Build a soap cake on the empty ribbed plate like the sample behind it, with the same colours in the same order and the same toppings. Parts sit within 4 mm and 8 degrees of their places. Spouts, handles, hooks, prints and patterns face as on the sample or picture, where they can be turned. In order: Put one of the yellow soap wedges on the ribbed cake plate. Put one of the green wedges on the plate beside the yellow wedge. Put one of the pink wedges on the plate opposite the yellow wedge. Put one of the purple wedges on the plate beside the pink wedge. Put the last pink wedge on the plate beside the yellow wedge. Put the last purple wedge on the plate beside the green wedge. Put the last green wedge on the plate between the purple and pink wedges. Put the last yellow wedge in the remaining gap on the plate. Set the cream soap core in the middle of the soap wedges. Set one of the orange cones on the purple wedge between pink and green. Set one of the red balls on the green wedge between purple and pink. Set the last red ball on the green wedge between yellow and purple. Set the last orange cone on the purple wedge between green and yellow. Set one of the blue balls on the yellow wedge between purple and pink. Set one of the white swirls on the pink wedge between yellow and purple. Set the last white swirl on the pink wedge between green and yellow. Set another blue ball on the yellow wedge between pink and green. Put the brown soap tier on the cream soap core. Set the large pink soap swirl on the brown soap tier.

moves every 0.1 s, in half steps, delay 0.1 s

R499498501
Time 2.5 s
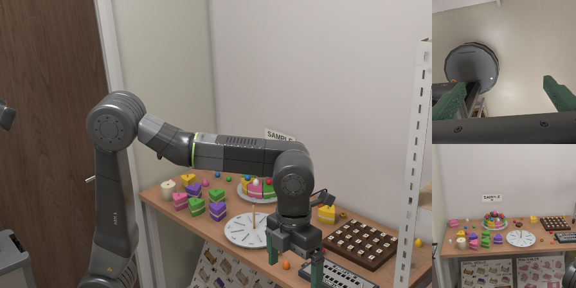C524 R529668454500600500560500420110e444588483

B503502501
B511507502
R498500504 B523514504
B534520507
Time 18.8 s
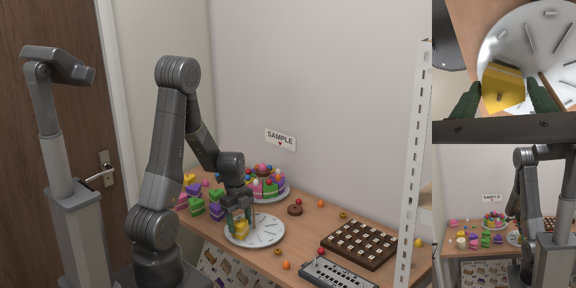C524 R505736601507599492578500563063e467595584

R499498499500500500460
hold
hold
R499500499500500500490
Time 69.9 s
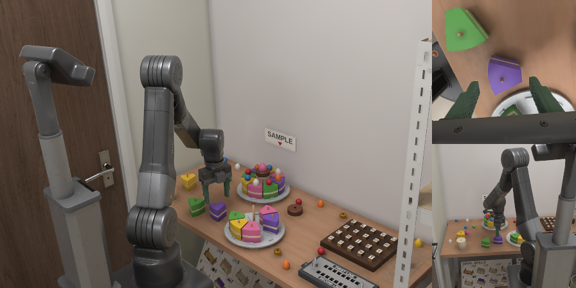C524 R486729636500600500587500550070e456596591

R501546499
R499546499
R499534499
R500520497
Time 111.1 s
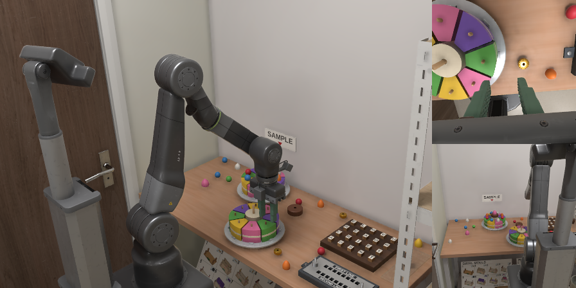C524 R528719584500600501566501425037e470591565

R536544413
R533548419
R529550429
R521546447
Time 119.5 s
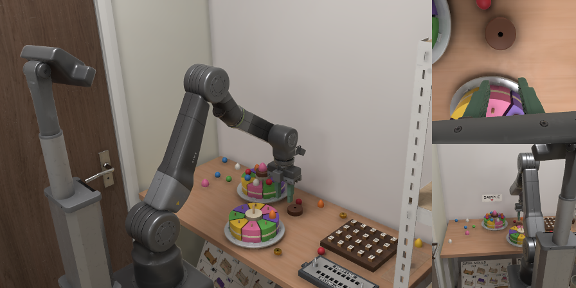C524 R547726627500600500573500431039e488606591

R550532579501490499500
R548530573501492499500
R538522558500494500500
R526514542500494500500
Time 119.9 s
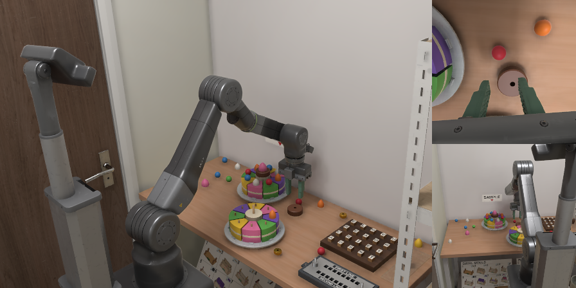C524 R558734644500600500577500436039e496619603

R512506522
R504500507
hold
hold
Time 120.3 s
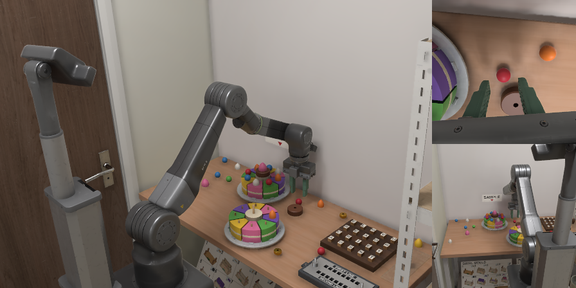C524 R562736650500600499579500438039e499624607

R497514497
R496528498
R497538500
R500538500
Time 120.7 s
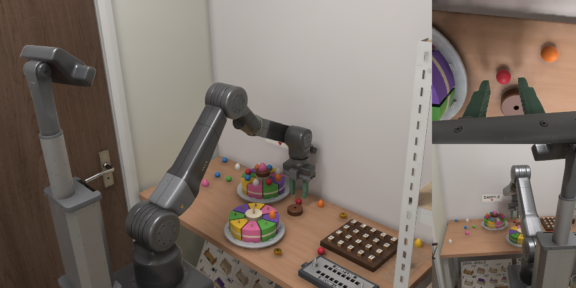C524 R561739650500600500579500438039e500626608

R499532499
R499522499
hold
hold
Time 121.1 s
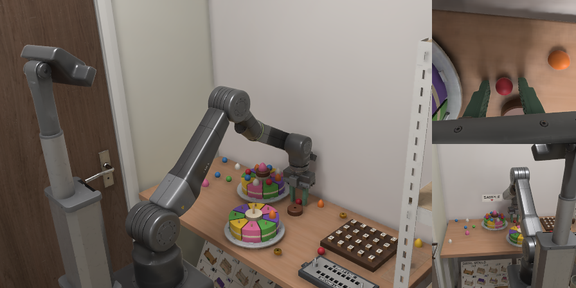C524 R562746651500600500579500438039e502629610

R500498497501500499460
hold
hold
hold
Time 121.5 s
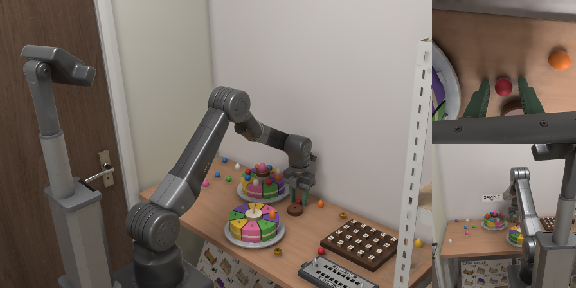C524 R562746650500600500579500438039e502629610

hold
hold
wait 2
R496478496500498500500
R492456491500496500500
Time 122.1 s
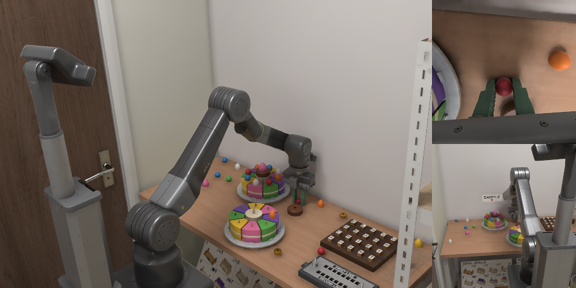C524 R562746650500600500579500438023e502629610

R482436473500490500500
R470430454500486500500
R459432437500484500500
R452442427499482501500
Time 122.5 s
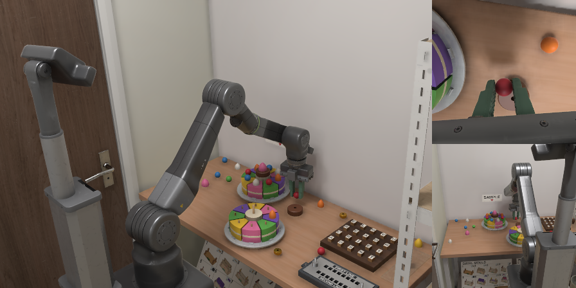C524 R558734645501600500582500443023e497619604

R448452419499482501500
R445460417500482500500
R444466415500482500500
R444470412499482501500
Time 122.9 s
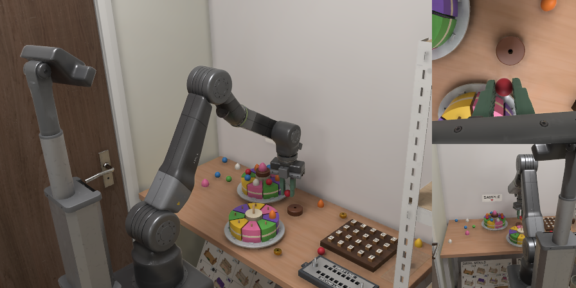C524 R547724629501600501589500455023e487606591

R443476411499482501500
R441480412499484501500
R444488415500484500500
R448496422500484500500
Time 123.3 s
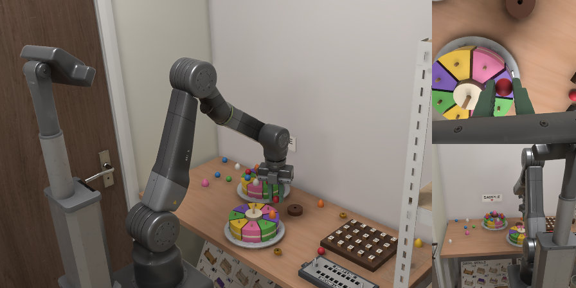C524 R535719610500600500594500467023e477596578

R461506438499488501500
R474512458499492501500
R486510480500494500500
hold
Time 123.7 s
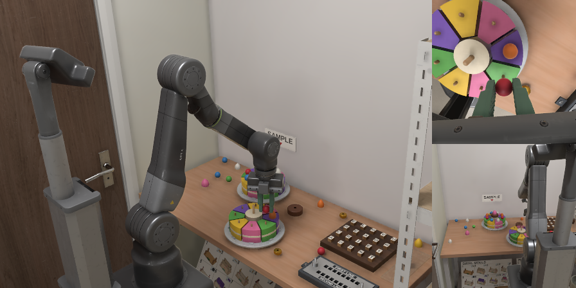C524 R527720597500600500597501476023e471592571

hold
hold
hold
R499516499
R499532499
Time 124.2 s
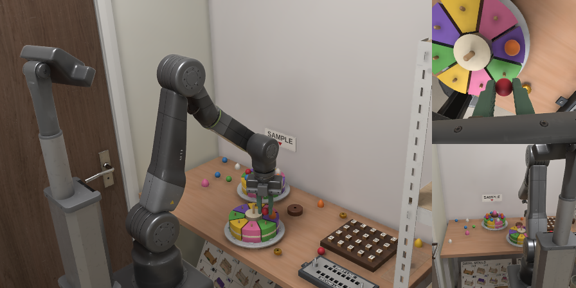C524 R526720597500600501597500477023e471592570

R501536499
R500528500
R499522499
R499518499499500499500
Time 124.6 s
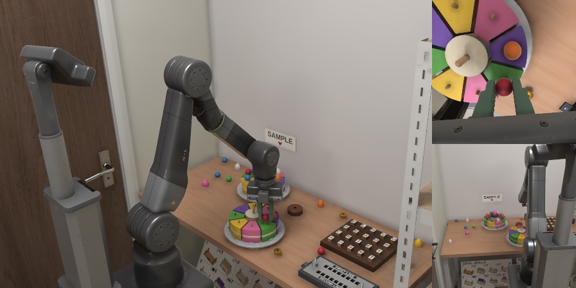C524 R526727596500600501597500477023e475594574

R499516499
R499516499
R499512499
hold
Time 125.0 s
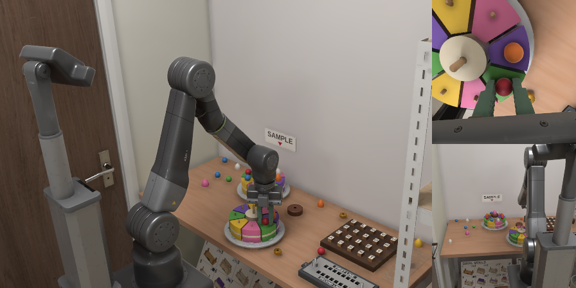C524 R526730596500600500597500477023e477596576

hold
R499504499
R499502499500500500511
hold
R499500499
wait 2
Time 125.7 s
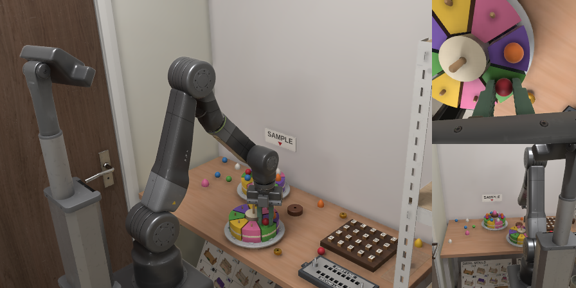C524 R526730596500600500597500477028e477596576

hold
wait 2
R499480499500502500500
R503460497500504500505
R514450492500510500500
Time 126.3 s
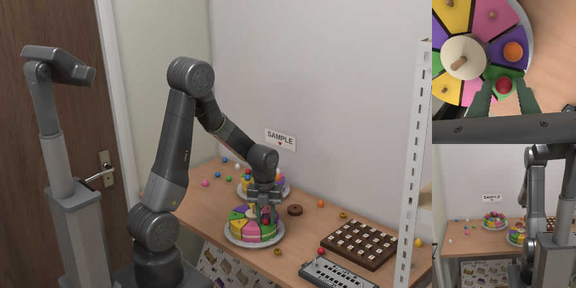C524 R526728596500600500597500476034e476595575

R530454482500514500500
R553474472500518500500
R572500462500520500500
R580522457500522500500
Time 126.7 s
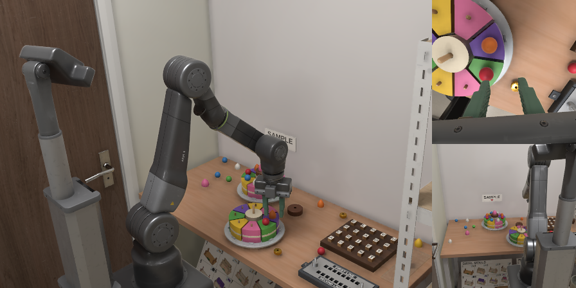C524 R535720592500600500594500465039e475593570

R582534455500522500500
R580540457500522500500
R579542458500522500500
R575540459499522499500
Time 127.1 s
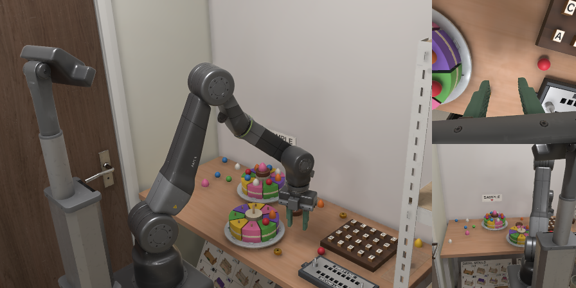C524 R553728582499600500587501451039e490599571

R569536462499520499500
R554526470500516497500
R540516478500512497500
R520506489
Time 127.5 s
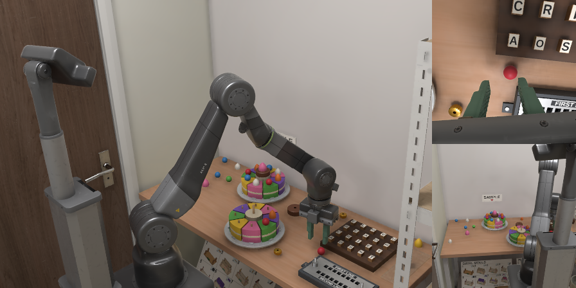C524 R566735575500600500579500439039e503607570

R504502496500502500500
hold
hold
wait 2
R497498503
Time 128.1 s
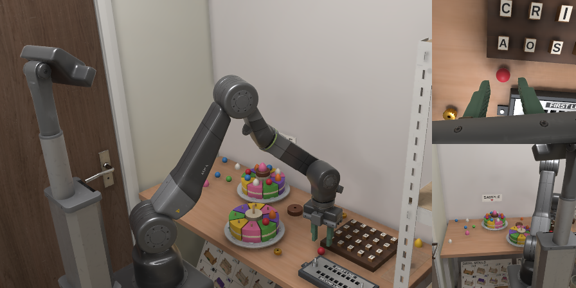C524 R568736574500600500578500438039e506609569

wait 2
R497498500
hold
R497500500
R497512500
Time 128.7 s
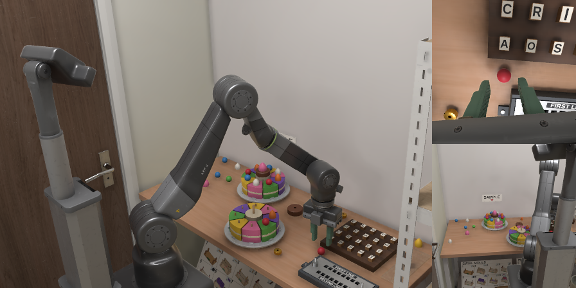C524 R568736575500600500578500438039e506609569

R497526500
R497536500
R496538498
R497532500
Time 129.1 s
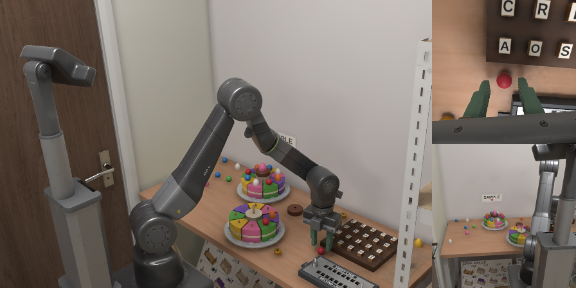C524 R568742575500600500578500438039e508611570

R497522500
R497510500
hold
hold
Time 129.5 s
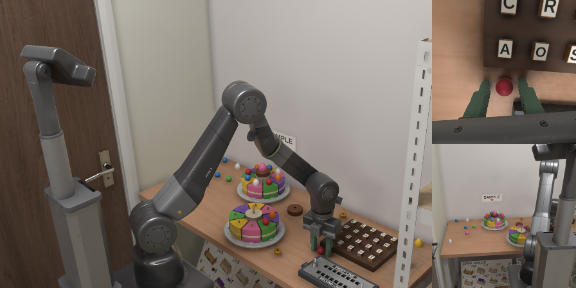C524 R568746575500600500578500438039e511614571

R497498500500500500461
hold
hold
hold
hold
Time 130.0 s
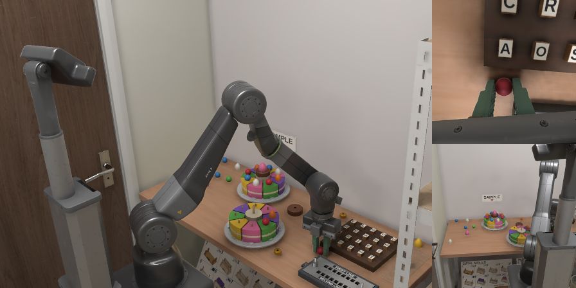C524 R568746575500600500578500438023e511614571

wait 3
R499476499
R496452501
R477436511500504500500
R454432524500506500500
R434436538500508500500
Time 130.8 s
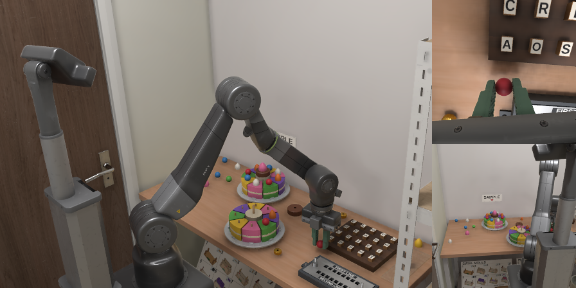C524 R566738575500600500578500437023e506609570

R420444546500510500500
R411452549500510500500
R408458549500510500500
R408462551500510500500
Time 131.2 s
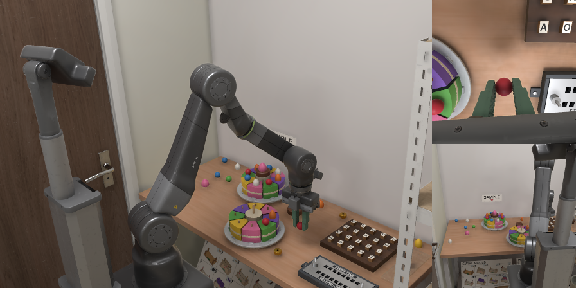C524 R550726585500600500573500432023e489599571

R407466553501510501500
R405470551501508501500
R405474551501508501500
R404478553500510500500
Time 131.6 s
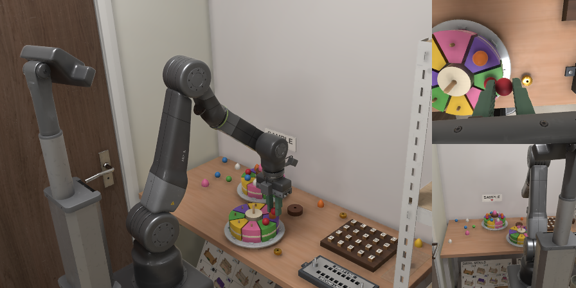C524 R531719596501600500568500427023e472592570

R405484554500510500500
R407494553501510501500
R414506549501508501500
R437520535501506501500
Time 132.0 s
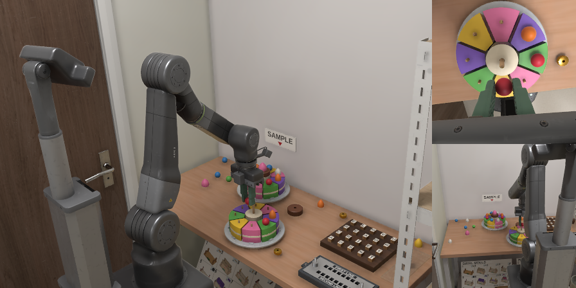C524 R511715607501600500563499422023e460589569

R463528522501506501500
R484522510
hold
hold
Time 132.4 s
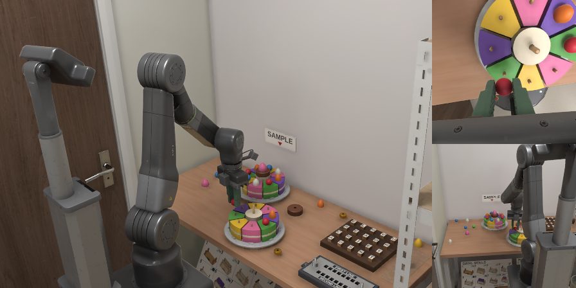C524 R501720613500600500559500420023e458590573

hold
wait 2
R503500497
hold
hold
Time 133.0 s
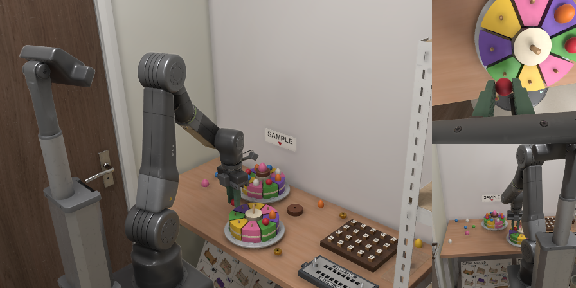C524 R502720613500600500559500420023e458590573

hold
R499516499
R497532497
R499534499
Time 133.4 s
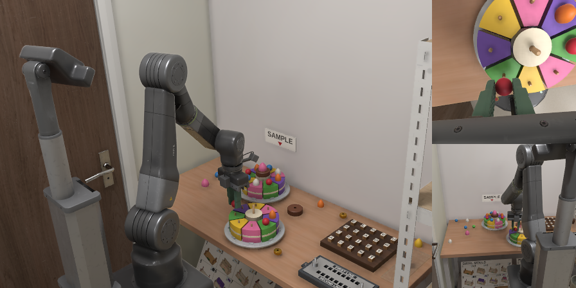C524 R502722612500600500559500420023e459590574

R499528499
R499522499
R499518499
R500516500
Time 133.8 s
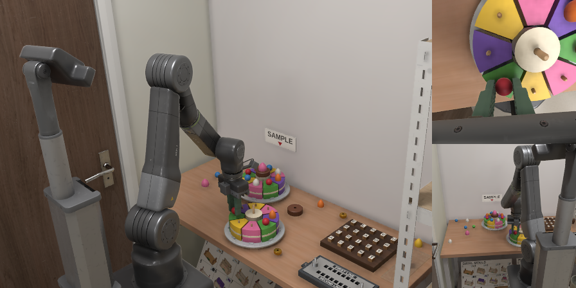C524 R502728612500600500559500420023e462592579

R499516499
hold
hold
hold
R500502500499500501511
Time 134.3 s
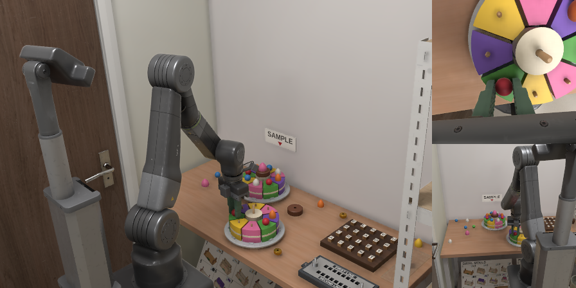C524 R501730612500600500559500420023e463593581

hold
R500500500500500500500
hold
hold
